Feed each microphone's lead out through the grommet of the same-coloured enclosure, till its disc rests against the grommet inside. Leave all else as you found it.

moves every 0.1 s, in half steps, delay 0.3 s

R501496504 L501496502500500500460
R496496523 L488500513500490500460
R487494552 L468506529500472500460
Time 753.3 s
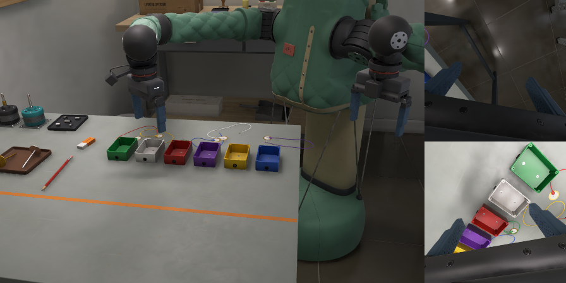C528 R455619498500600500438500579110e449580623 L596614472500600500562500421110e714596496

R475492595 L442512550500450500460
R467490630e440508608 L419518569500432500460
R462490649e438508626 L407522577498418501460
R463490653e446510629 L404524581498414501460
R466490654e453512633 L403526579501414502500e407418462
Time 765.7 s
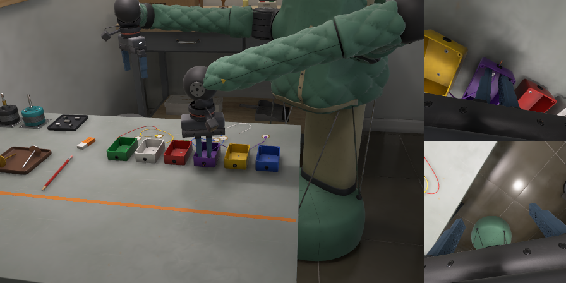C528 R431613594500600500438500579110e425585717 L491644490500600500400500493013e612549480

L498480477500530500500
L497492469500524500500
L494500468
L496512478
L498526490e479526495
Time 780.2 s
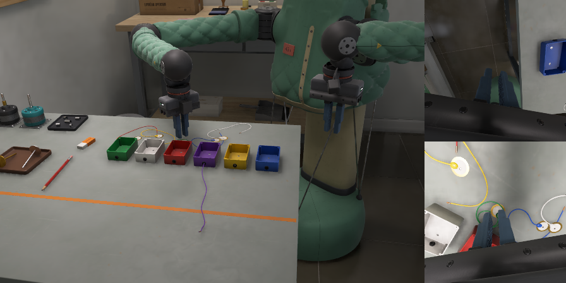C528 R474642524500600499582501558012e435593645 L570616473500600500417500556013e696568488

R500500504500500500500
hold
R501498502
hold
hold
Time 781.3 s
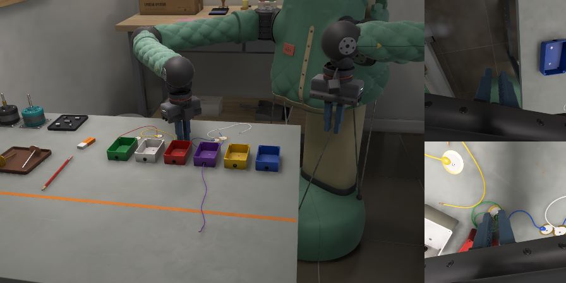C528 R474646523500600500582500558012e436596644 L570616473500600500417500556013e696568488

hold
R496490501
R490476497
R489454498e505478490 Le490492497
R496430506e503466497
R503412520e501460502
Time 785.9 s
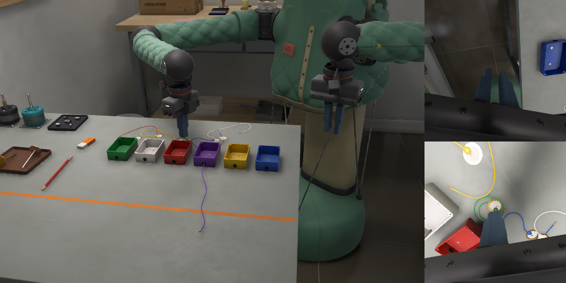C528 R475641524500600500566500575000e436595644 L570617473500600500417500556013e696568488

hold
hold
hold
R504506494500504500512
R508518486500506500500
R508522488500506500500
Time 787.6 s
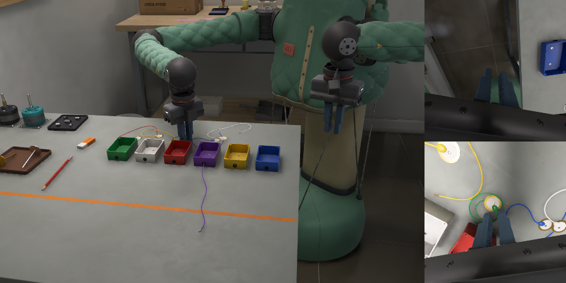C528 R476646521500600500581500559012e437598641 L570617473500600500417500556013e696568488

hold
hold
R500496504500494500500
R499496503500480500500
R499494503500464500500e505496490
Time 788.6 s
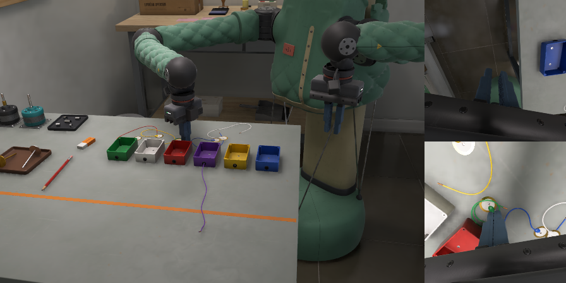C528 R476646521500600500563500578000e437597641 L570617473500600500417500556013e696568488

R496428525500496500500e497464510
R496428525 Le488492496
R496436523
R497452516
R498472511
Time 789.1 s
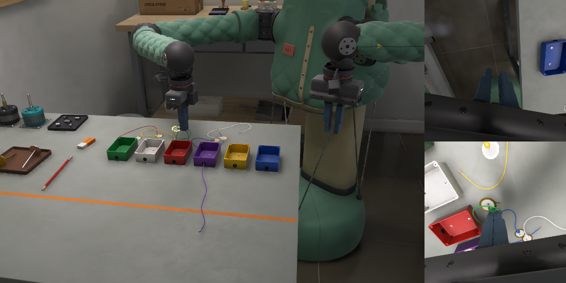C528 R475634524500600500538500593000e436591644 L570617473500600500417500556013e696569488

hold
hold
hold
hold
hold
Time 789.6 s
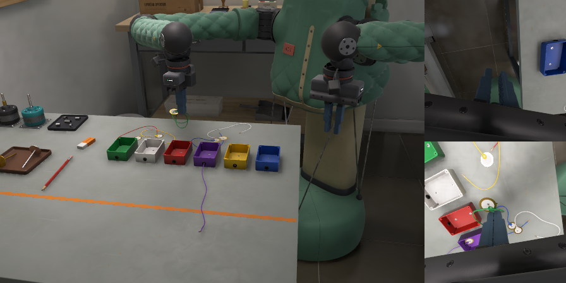C528 R475623527500600500538500593000e435585647 L570617473500600500417500556013e696568488

hold
hold
hold
hold
hold
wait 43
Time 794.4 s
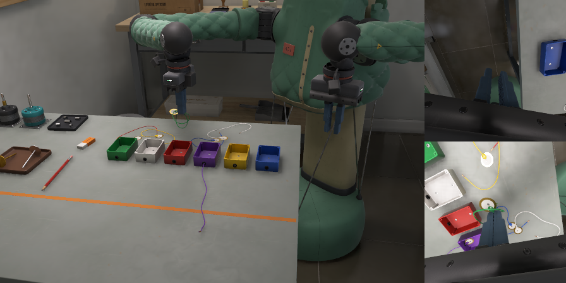C528 R475624527500600500538500593000e435585647 L570617473500600500417500556013e696568488

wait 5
R505504519500506500500
R508512540500514500500
R512522562500522500500
R517528575499528498500
R519532580499530498500
R515530575500530500500
R501534566500524500500
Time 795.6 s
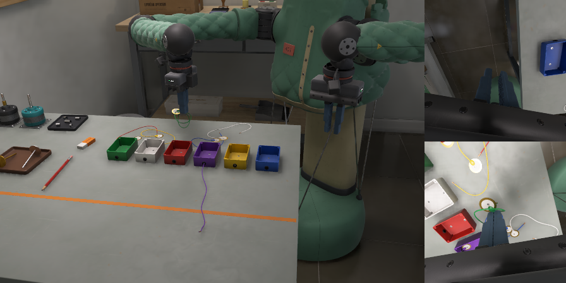C528 R476627536500600500548500587000e431588656 L570617473500600500417500556013e696568488

R486538554500516500500
R472536540500508500500
R466530528
R463530520
R464528518
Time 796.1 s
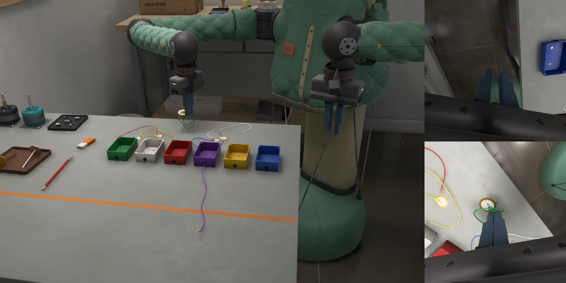C528 R477636552500600499565501576000e427593668 L570617473500600500417500556013e696568488

R473520514
R481514511
R490506508
hold
hold
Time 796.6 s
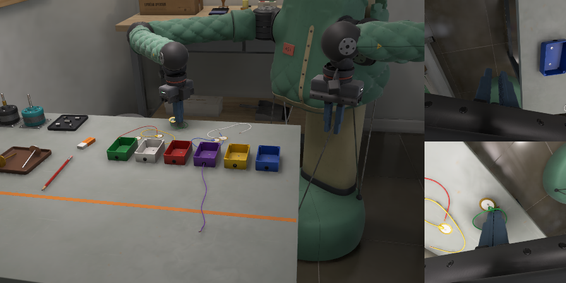C528 R468645558500600500566500575000e426598677 L570617473500600500417500556013e696568488

R501498502
R501498502500502500512
hold
hold
hold
R501492502
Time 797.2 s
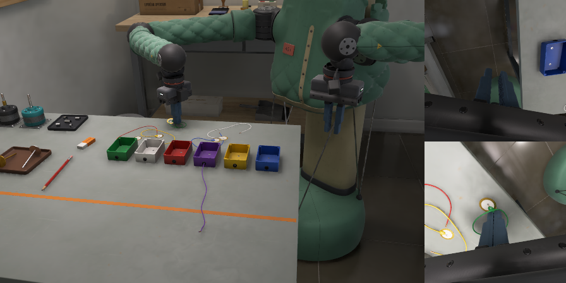C528 R467646558500600500566500575000e426598677 L570617473500600500417500556013e696568488

R500472504500498500500e502486493 Le490490497
R495448510e499476498
R480434531e496470525 Le490490497
R461432557
R443442581
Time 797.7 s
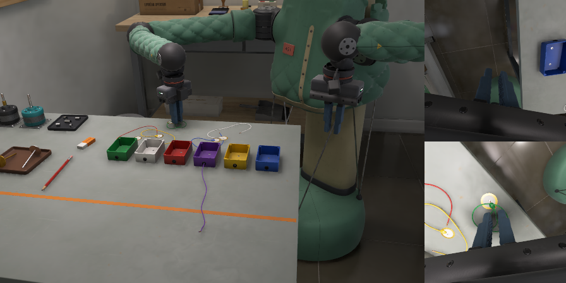C528 R467644558500600500566500575012e426597677 L570617473500600500417500556013e696568488

R432454593
R428462599e497490601 L499496503
R429462601e502488602
R431462601500500500500e505494600
R430462599e509498593 L503496501
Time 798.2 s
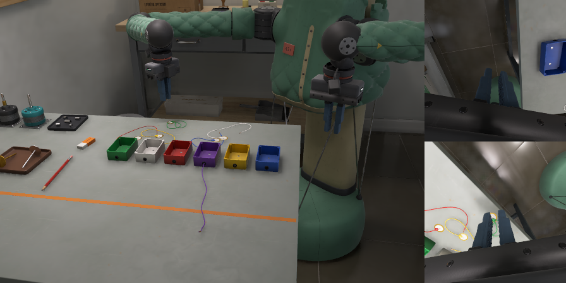C528 R456629574500600500566501575012e424591695 L570617473500600500417500556013e696568488

R430464599e513496591
R429464597e516496588
R437466588e516496577
R452474571
R466480551 L501498502
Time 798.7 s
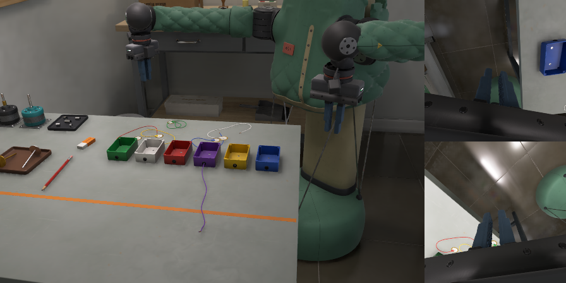C528 R434618602500600499566501575012e427587729 L570617473500600500417500556013e696568488

R477488534
R489492517
R496496508
hold
hold
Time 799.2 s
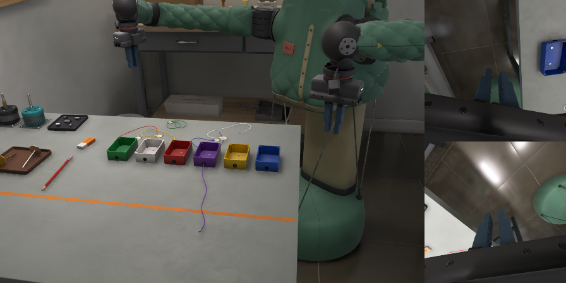C528 R424613616500600499566501575012e429587739 L570617473500600500417500556013e696568488

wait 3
L505496502
L507496502500498500500
L506496500
R500498504 L506496500500498500500
R500498504 L509496501
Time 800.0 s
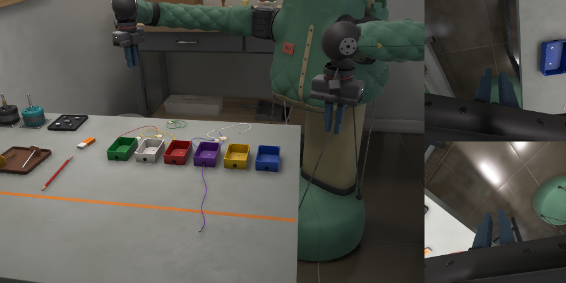C528 R424613616500600500566500575012e429587740 L571617473500600500417500556013e696568488

L511496500501498502500
L513498500e501494504
L513498500500496500500e503494503
L513496501498496501500e503496503
L513498501e503494503
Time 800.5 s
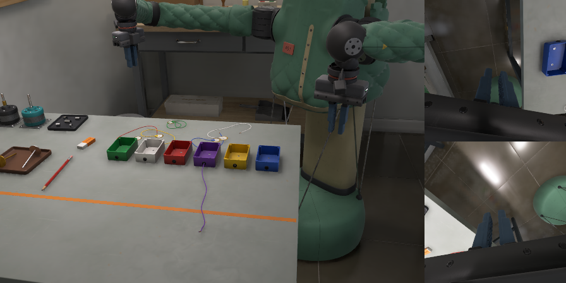C528 R424613617500600500566500575012e429587740 L573617472499600501416499554013e699570489

L513498500501498502500e503494503
L515498499501496502500e505502502
L515500501501496502500e508502504
L516500503501496502500e506498504
L516500503501496502500e506500504
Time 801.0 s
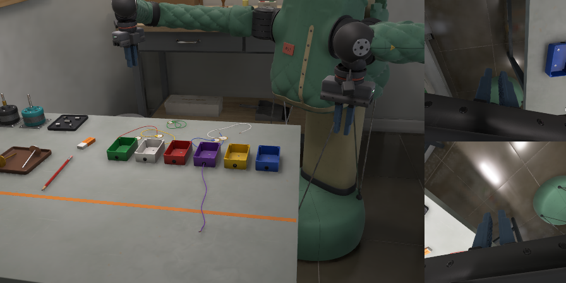C528 R424613617500600499566500575012e429587740 L576617471498600500415498552013e702572491

L515500501501496502500e503500503
L515502501503496501500e505504502
L514502503503496503500e508504504
L512506504501496504500e508508504
L512502504501496502500e505504502
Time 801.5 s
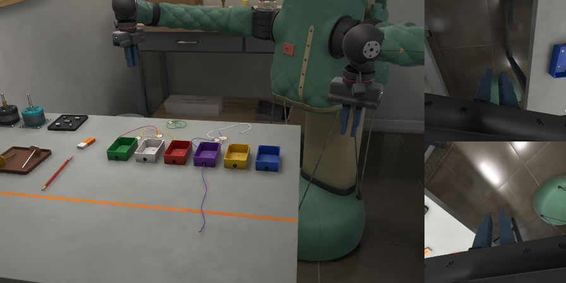C528 R424613617500600499566500575012e429587740 L580618471496600501413496549013e706578492

L512504504501496502500e505506502
L510504505501498504500e503502503
L509506507503498503500e505506502
L508508510503498503500e505506502
L506510511503498503500e505504502
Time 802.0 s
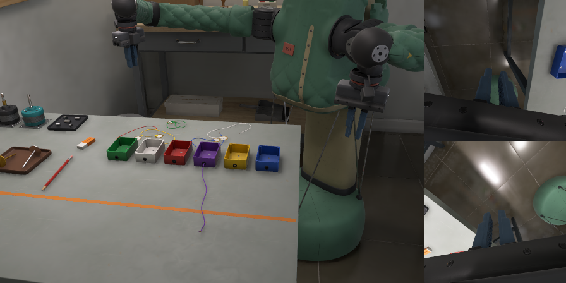C528 R424613617500600500566500575012e429587740 L583620471493600503411492546013e710585494

L504508511503498503500e500506500
L502508512503498503500e499510498
L500508513503500503500e502508499
Re497498493 L499508513503500503500
L495508515503500503500
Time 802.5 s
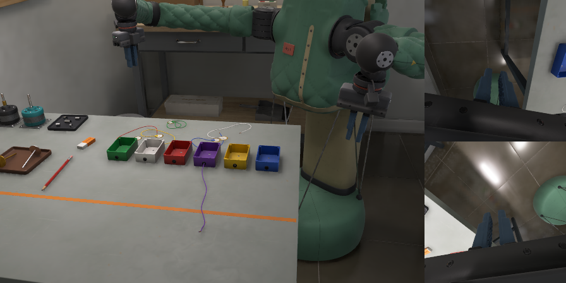C528 R424613617500600500566500575012e429587740 L584623473490599506411488543013e711595494

L491504516502500506500
L488512519504502505500e499478496
L485506518503502503500
L484504519501502504500
L480504520502502506500
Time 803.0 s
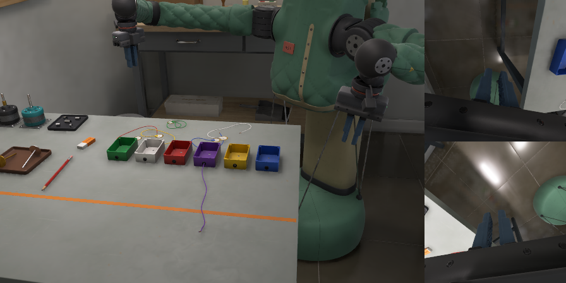C528 R424613617500600500566500575012e429587740 L582626476486599509411484543013e711597494

L478504521502504506500
L476502522502504506500
L475500524501504504500
L473500525501504504500
L471498526501506504500
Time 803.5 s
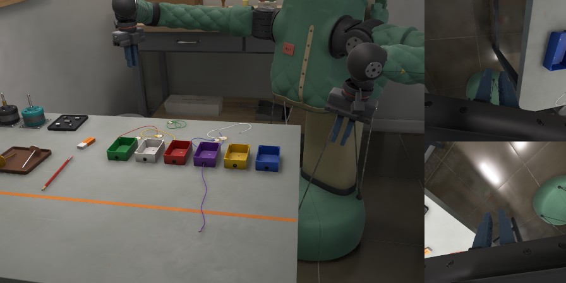C528 R424613617500600500566500575012e429587740 L576628481483598511413480545013e710590494

L471498526501506504500
L470496528501506504500
L473496529503508501500
L473494531502508499500
L473494531502508499500
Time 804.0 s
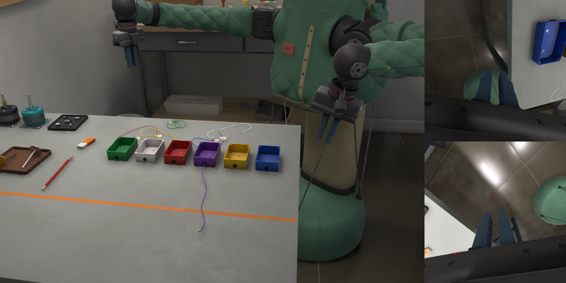C528 R424613617500600500566500575012e429587740 L569629487481597513416477549013e706574493

L475494531500508500500
L475492531500508500500
L474490529500508500500
L474492529500508500500
L475490531500508500500
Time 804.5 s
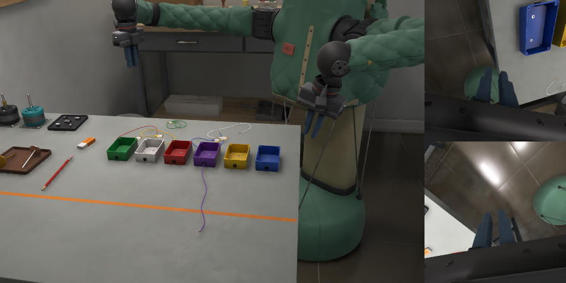C528 R424613617500600500566500575012e429587740 L561629494482597516420477555013e697559491

L477490530499508498500
L477488530497508499500
L477488530497508499500
L481488529497508499500
L482488526497508497500
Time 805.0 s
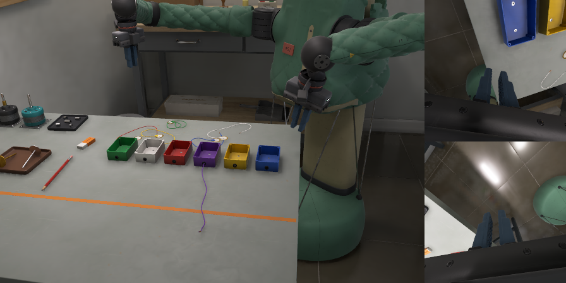C528 R424613617500600500566500575012e429587740 L554627501485597517424478561013e688548490

L482488526497508497500
L482486526497506497500
L486486525497506497500
L487488522495506498500
L487488522495506498500
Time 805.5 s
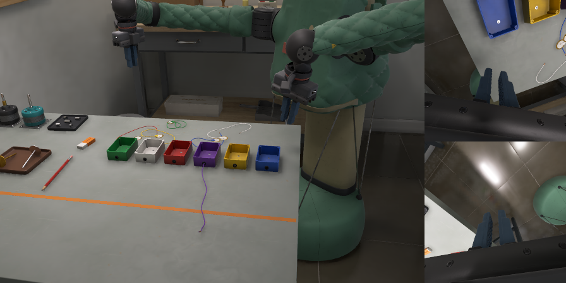C528 R424613617500600500566500575012e429587740 L548624508488598515428481567013e678539491

L487488522495506498500
L491488521495506498500
L492488518495506498500
L492488518497506497500
L493488515497504497500
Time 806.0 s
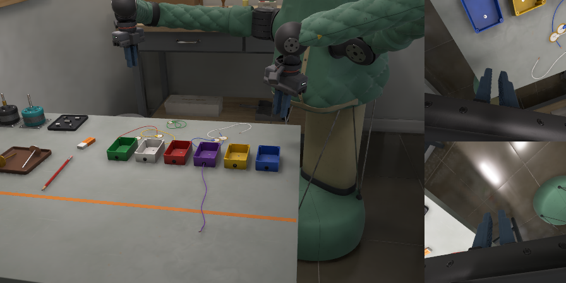C528 R424613617500600499566500575012e429587740 L544622514492599511431486571013e670531492

L493490515495504498500
L495490515495504498500
L496490512495504498500
L496490512497504497500
L498492511497504497500
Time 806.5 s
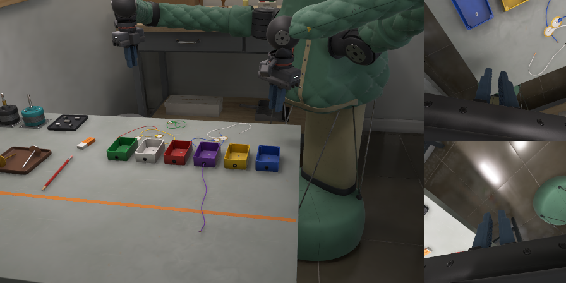C528 R424613617500600499566500575012e429587740 L542620518495600507434491575013e664525494

L497492510495502498500
L498492507495502498500
L498492507
L498492507497502499500
L500492506497502499500
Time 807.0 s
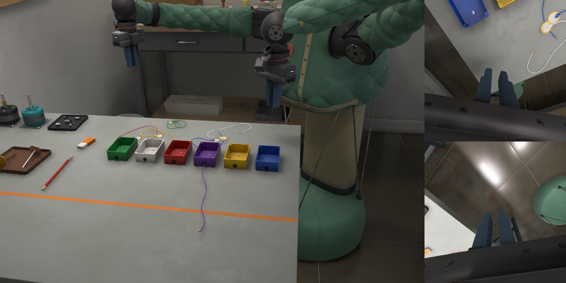C528 R424613617500600499566500575012e429587740 L541618521498600503436496577013e660521495

L500494506497502499500
L501494504
L501496504497500499500
L501496502
L501496502
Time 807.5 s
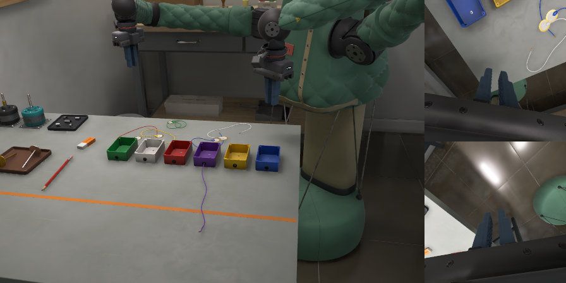C528 R424613617500600499566500575012e429587740 L540617522499600501438499578013e657518497

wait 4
L503498501
L504500500
hold
hold
hold
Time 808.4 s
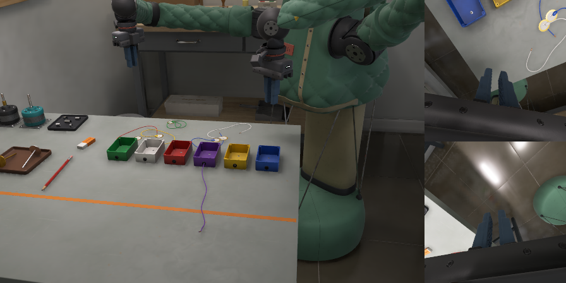C528 R424613617500600499566500575012e429587740 L540616523500600500438500578013e656517497

L510500492493496498500
L520504484487488499500
L536512476484480497500
L550518469483476500500
L561524464487478505500
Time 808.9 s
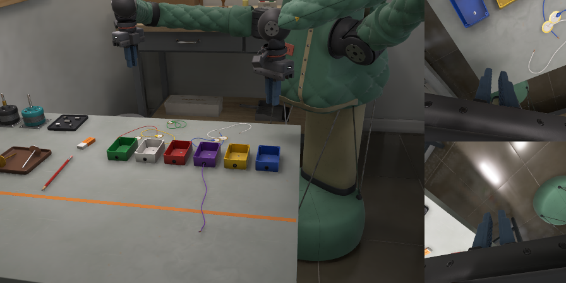C528 R424613617500600499566500575012e429587740 L541617521501600497436503577013e656517498

L568526466495482510500
R504496499 L572528469503486514500
L569528474507490519500e616594485
L559524482510494522500e609588496
L549520488513498523500e602584505
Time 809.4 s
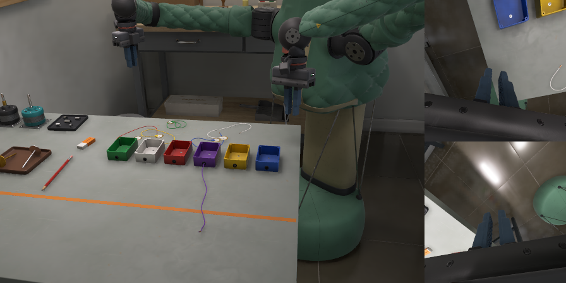C528 R424613617500600499566501575012e429587740 L555623513498599488423506563013e670520499

L540514494513500519500e589592503
L526510497510502515500e563590498
L517506500509502512500
R499498503 L515502501508502510500e530552501
L516502503507502508500e528538507
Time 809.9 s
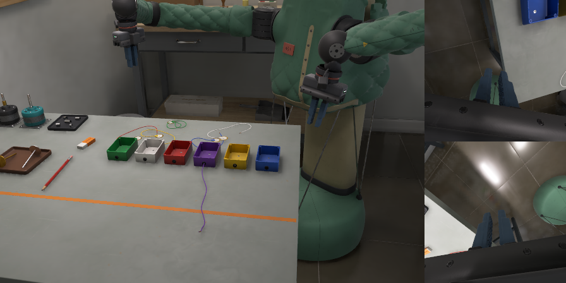C528 R424613617500600499566501575012e429587740 L569629509479598498421484560013e701546499

L516502503506502511500e528532511
L515504505508502510500e527532509
R501496502 L512502508511506513500e528522513
L509504514515508518500
L506504517518510521500
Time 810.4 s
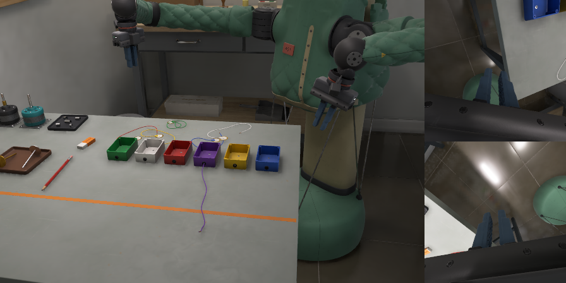C528 R424613617500600499566500575012e429587740 L572631509469595506425472560013e713562501

L493502526520512520500
L470498539520514518500
L457496539515512512500
L457496533508510504500
R501498502 L462496529501506497500
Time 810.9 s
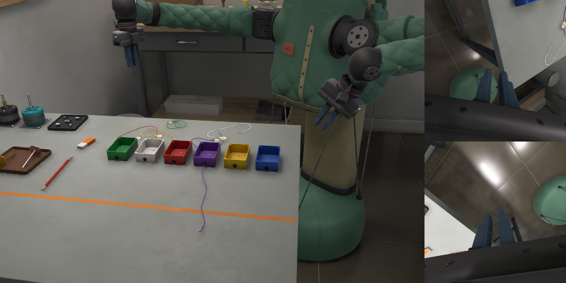C528 R424613617500600499566501575012e429587740 L572632514456587523436451560013e721562507

L467496525500504496500
L467498525498504494500e425680449
L464500524495504493500e408676453
L460500525495504491500e386658457
R501498502 L458500524494504489500e379630462
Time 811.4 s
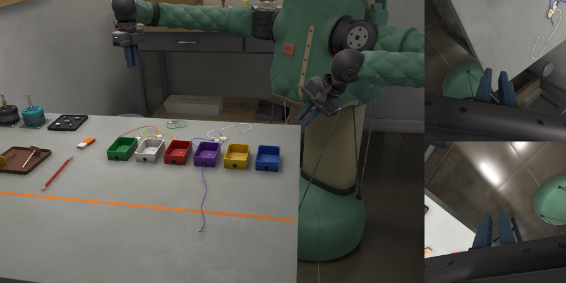C528 R424613616500600500566500575012e429587739 L561632521457585531441447561013e712592495

L453502528491506486500
L447504530487506481500
R501498504 L440506533483504478500
L437508532479504478500
L441512531478506476500
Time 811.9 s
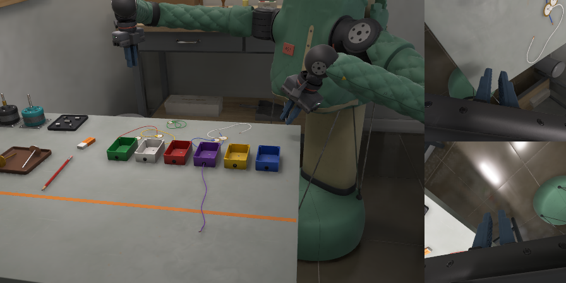C528 R424613617500600500566500575012e429587740 L548634528469591526439460568013e676632482

L443514530476506475500e343508486
L450514525476504477500e370484489
L458512520480502480500e401464488
L471510513486502484500e430462490
L480508510489502489500e449472495
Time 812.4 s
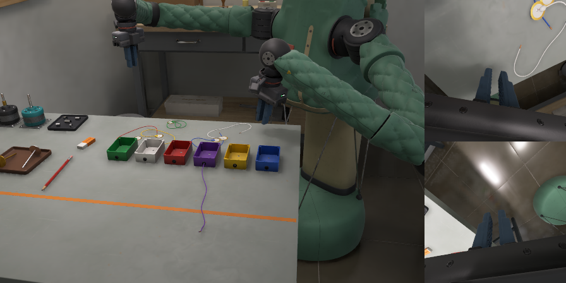C528 R424613617500600500566500575012e429587740 L532637535491599508436488576013e636637477

L491502505493502494500e471486498
L498500501
hold
hold
hold
